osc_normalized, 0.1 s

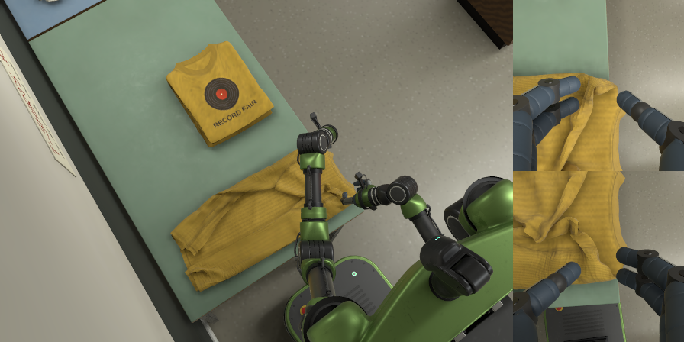R 370 -171 917, 47 -3 -88, -6 -100 0, 34, tips 0 -26 145, 12 25 146, -12 25 146. L 592 -189 917, 34 -7 -94, -20 -98 0, 35, tips 0 27 145, 12 -26 147, -12 -26 147. Base. Camera 155 356 2715, 24 -16 -96, -59 -81 -1

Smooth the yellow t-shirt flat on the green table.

[0.003, -0.001, -0.022, 0.000, 0.000, 0.000, 0.47, 0.000, 0.000, 0.000, 0.000, 0.000, 0.000, 0.000, 0.000, 0.000, -0.002, -0.002, -0.023, 0.000, 0.000, 0.000, 0.43, 0.000, 0.000, 0.000, 0.000, 0.000, 0.000, 0.000, 0.000, 0.000, 0.000, 0.000, 0.000]
